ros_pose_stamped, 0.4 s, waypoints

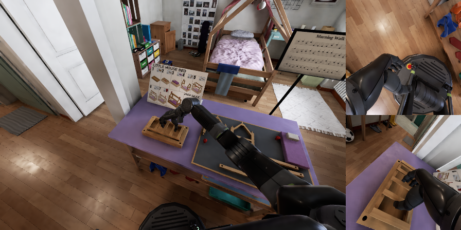R 542 -52 832, -9 6 -99, 50 87 1, 67, tips 18 5 124, 21 80 125, 4 94 125, -12 81 121, -28 95 107. L 69 259 510, -6 -76 -65, -42 -57 71, 60, tips 15 -9 124, 21 -84 126, 4 -84 125, -12 -85 122, -28 -87 109. Base. Head -8 46. Camera 75 -10 1437, 68 -10 -73, -14 -99 0
right_pose: {position: {x: 0.5415, y: -0.0525, z: 0.8324}, orientation: {x: -0.256, y: -0.965, z: -0.018, w: 0.053}}
right_gripper: {position: 0.0673}
right_thumb: {thumb_x: 0.0177, thumb_y: 0.0052, thumb_z: 0.1241}
right_index: {index_x: 0.0209, index_y: 0.0805, index_z: 0.1253}
right_middle: {middle_x: 0.0040, middle_y: 0.0945, middle_z: 0.1253}
right_ring: {ring_x: -0.0124, ring_y: 0.0811, ring_z: 0.1209}
right_little: {little_x: -0.0278, little_y: 0.0948, little_z: 0.1071}
left_pose: {position: {x: 0.0691, y: 0.2591, z: 0.5099}, orientation: {x: 0.883, y: -0.211, z: 0.063, w: 0.415}}
left_gripper: {position: 0.0601}
left_thumb: {thumb_x: 0.0148, thumb_y: -0.0092, thumb_z: 0.1242}
left_index: {index_x: 0.0210, index_y: -0.0845, index_z: 0.1257}
left_middle: {middle_x: 0.0041, middle_y: -0.0842, middle_z: 0.1254}
left_ring: {ring_x: -0.0124, ring_y: -0.0849, ring_z: 0.1216}
left_little: {little_x: -0.0279, little_y: -0.0869, little_z: 0.1090}
base: {forward: 0.0000, left: 0.0000, turn_left: 0.000}
head: {pan: -0.139, tilt: 0.802}

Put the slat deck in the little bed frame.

right_pose: {position: {x: 0.5474, y: -0.0509, z: 0.8192}, orientation: {x: -0.248, y: -0.967, z: -0.016, w: 0.062}}
right_gripper: {position: 0.0518}
right_thumb: {thumb_x: 0.0185, thumb_y: 0.0188, thumb_z: 0.1238}
right_index: {index_x: 0.0205, index_y: 0.0664, index_z: 0.1236}
right_middle: {middle_x: 0.0041, middle_y: 0.0946, middle_z: 0.1254}
right_ring: {ring_x: -0.0124, ring_y: 0.0803, ring_z: 0.1207}
right_little: {little_x: -0.0281, little_y: 0.0961, little_z: 0.1063}
left_pose: {position: {x: 0.0691, y: 0.2592, z: 0.5098}, orientation: {x: 0.883, y: -0.211, z: 0.063, w: 0.415}}
left_gripper: {position: 0.0604}
left_thumb: {thumb_x: 0.0148, thumb_y: -0.0089, thumb_z: 0.1242}
left_index: {index_x: 0.0210, index_y: -0.0843, index_z: 0.1256}
left_middle: {middle_x: 0.0041, middle_y: -0.0840, middle_z: 0.1254}
left_ring: {ring_x: -0.0125, ring_y: -0.0847, ring_z: 0.1216}
base: {forward: 0.0000, left: -0.0002, turn_left: 0.000}
